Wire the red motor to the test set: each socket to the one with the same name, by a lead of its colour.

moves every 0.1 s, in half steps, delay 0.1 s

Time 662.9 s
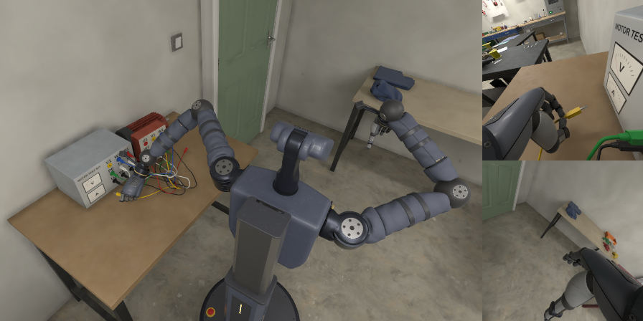C543 R642679480500600500549500587096t515488623i521606624m504606625r487607622l472604602e672664398 L388767464463593507521500598000t517462606i519448608m507455562r489457555l478458550e473680513

Le524546514
Le527556514
Le528566513
Le529572508
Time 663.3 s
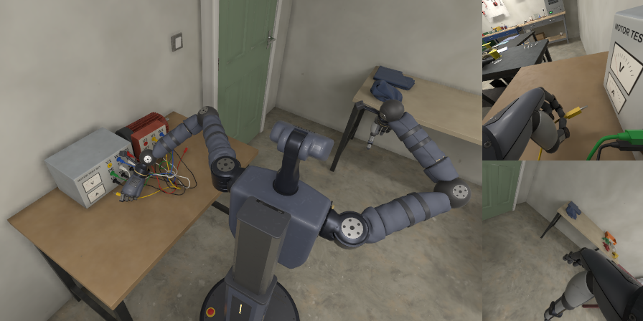C543 R642679480500600500549500587096t515488623i521606624m504606625r487607622l472604602e672664398 L388767464463593507521501598000t517462606i519448608m507455562r489457555l478458550e478692516

Le530580504
Le523562500
hold
hold
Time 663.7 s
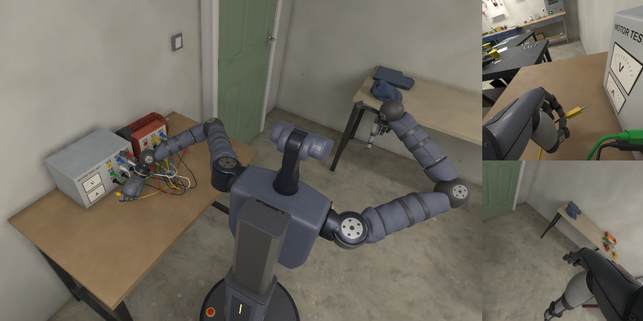C543 R642679480500600500549500587096t515488623i521606624m504606625r487607622l472604602e672664398 L388767464463593507521501598000t517462606i519448608m507455562r489457555l478458550e483704516

hold
hold
L502486501
L502472501501502498500
L502458504
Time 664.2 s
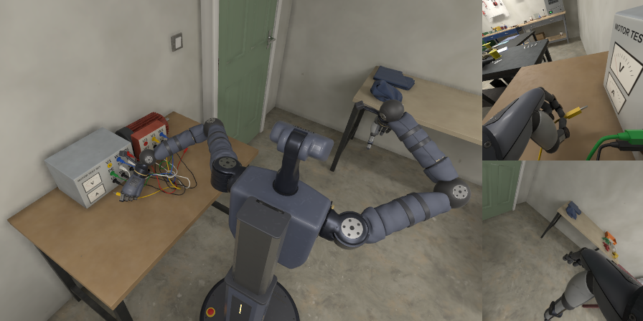C543 R642679480500600500549500587096t515488623i521606624m504606625r487607622l472604602e672664398 L388766464463593507521500598000t517462606i519448608m507455562r489457555l478458550e483703517

L502446504501502498500
L502430507500502497500e512474504
L504420508501502496500e512470504
L504420511502506494500e507464503
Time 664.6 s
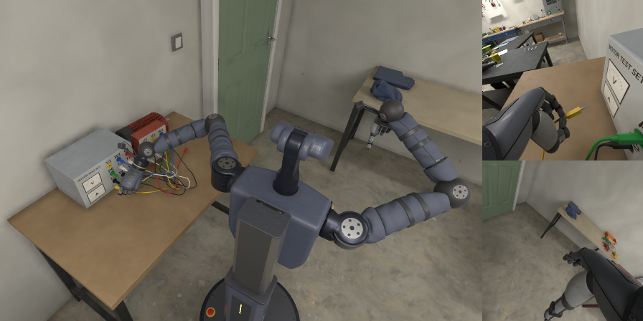C543 R642679480500600500549500587096t515488623i521606624m504606625r487607622l472604602e672664398 L388755465465593509523499597000t517462606i519448608m507455562r489457555l478458550e485698517

L504428511505510491500r500500501l501500501e498456499
L504448511510514485500t502487493i503512493
L504470511512518479500t502485491i503514491
L502490514510520478500t501488493i502511493
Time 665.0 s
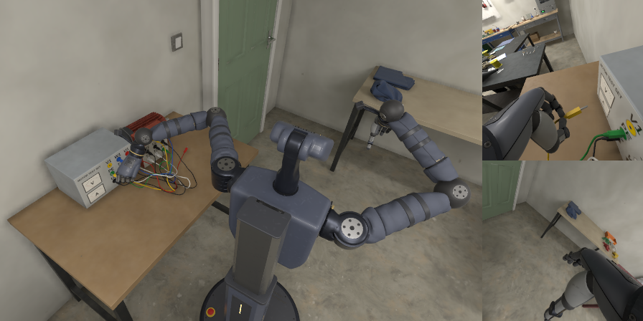C543 R642679480500600500549500587096t515488623i521606624m504606625r487607622l472604602e672664398 L390739468475595516530492595000t517462607i519448608m507455562r490457556l478458551e483685517

L500506516509518482500
L503518518508514486500
L508524519506508489500t502488494
L507522516502504494500
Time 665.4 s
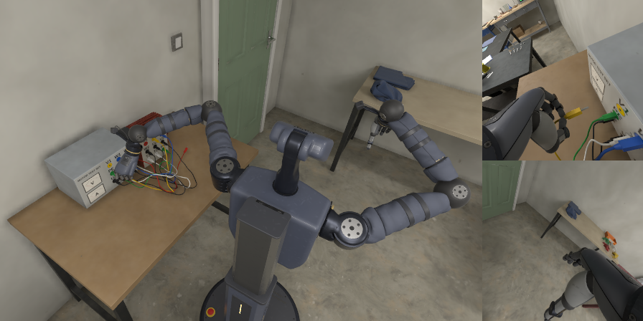C543 R642679480500600500549500587096t515488623i521606624m504606625r487607622l472604602e672664398 L391741472489596524540482590000t517462607i520448608m507455562r490457556l478458551e480680515

L504516511503504497500
L502508504501502498500
L500504500
hold
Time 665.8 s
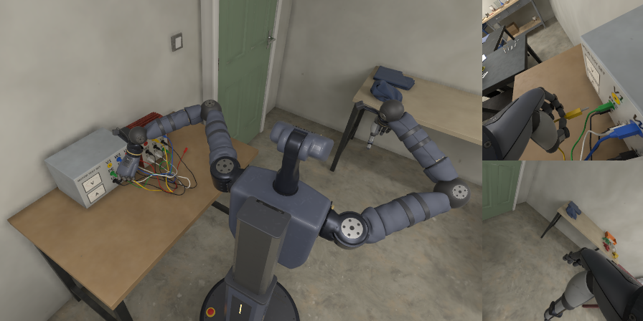C543 R642679480500600500549500587096t515488623i521606624m504606625r487607622l472604602e672664398 L392744474492596526541480589000t517462607i520448608m507455562r490457556l478458551e480680515

hold
L492498504498502499500
L482498509
L475498516500504497500
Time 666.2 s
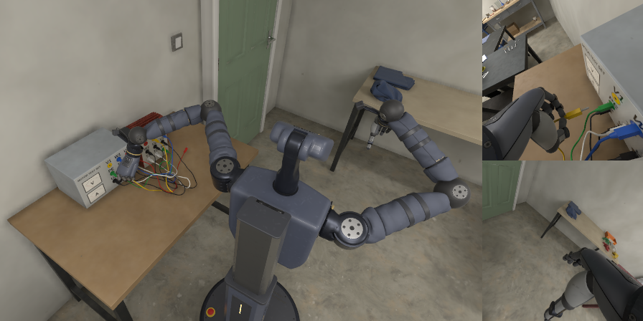C543 R642679480500600500549500587096t515488623i521606624m504606625r487607622l472604602e672664398 L391744475493597525541480589000t517462607i520448608m507455562r490457556l478458551e478681515

L469500519498504496500
L467498519498504496500
L469498519
L475498516498502499500
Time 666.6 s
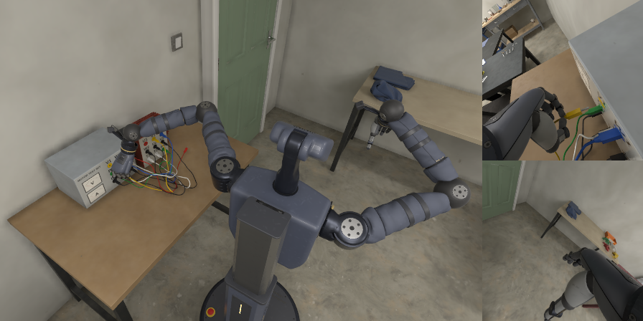C543 R642679480500600500549500587096t515488623i521606624m504606625r487607622l472604602e672664398 L385744479496597524543480588000t517462607i520448608m507455562r490457556l478458551e473682514

L479500514
L484500510
L488500506
L493498502
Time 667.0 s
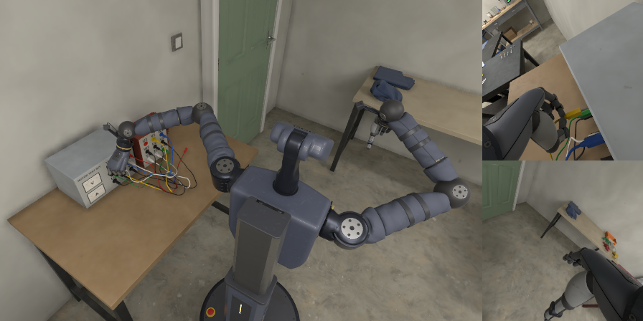C543 R642679480500600500549500587096t515488623i521606624m504606625r487607622l472604602e672664398 L381744481497597523544480588000t517462607i520448608m507455562r490457556l478458551e471683513

hold
Lt502487492i502512492
Lt502488493
L499500502t502487492
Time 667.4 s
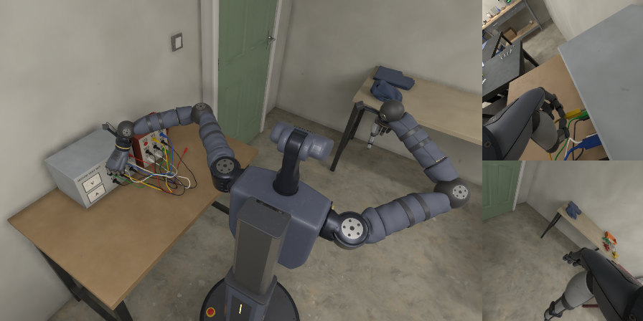C543 R642679480500600500549500587096t515488623i521606624m504606625r487607622l472604602e672664398 L380744481497597523544480588000t517462607i519448608m507455562r490457556l478458551e471683513

L496500505t503486491i503513491
L492500507t503482489i503516489
L488500508t504480486i504518486
L486500512t505477484i505520484
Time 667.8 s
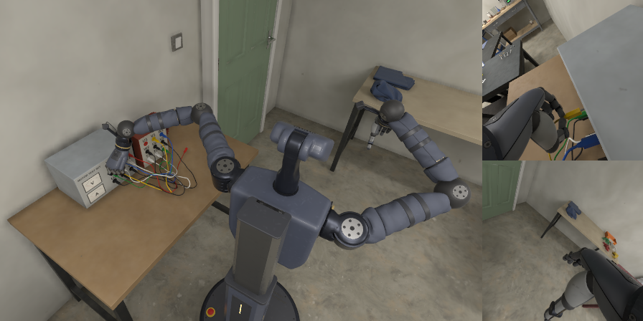C543 R643679480500600500549500587096t515488623i521606624m504606625r487607622l472604602e672664398 L380743482497597523544480588000t516462607i519448608m507455562r490457556l478458551e470683513

L484502513500498500500t505475482i505522481
L484500513502496501500t506473479i506524478
L483500515502496501500t507472478i507525477
L481500518500498500500
